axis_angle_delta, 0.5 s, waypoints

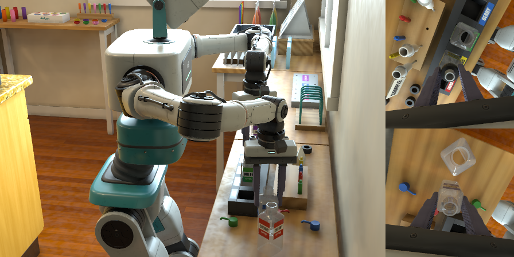R 388 -235 98, 0 0 -100, -99 -12 0, 49. L 342 34 145, 0 0 -100, -88 -47 0, 37. Base. Camera 350 -1473 815, -12 92 -38, 99 12 -2

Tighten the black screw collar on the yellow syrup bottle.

right position: 0.0 0.0 0.0; gripper: 4.4
left position: 0.0 0.0 0.1; rotation: -0.06 0.05 -1.00 1.7; gripper: 5.1
base: 0.0 0.0 0.0
